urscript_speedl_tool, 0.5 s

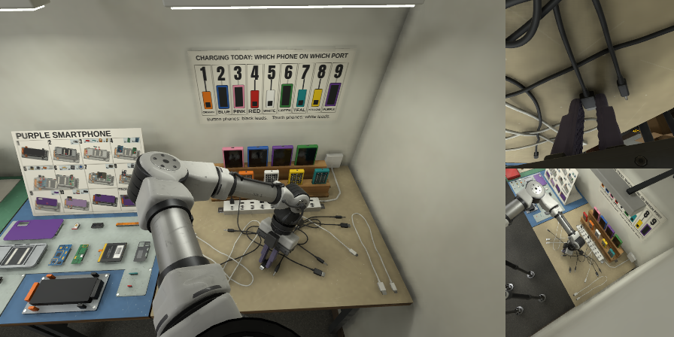R 40 707 331, -33 86 -38, 77 1 -64, 15. Base. Head -3 44. Camera 725, 0 69 72, 100 0 0

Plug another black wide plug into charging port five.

speedl(in_tool([-0.039, -0.013, -0.117, -0.06, 0.27, -0.12]), a=5)
rq_move(255)
set_base([0.000, 0.000, 0.000])
set_head([0.00, 0.00])
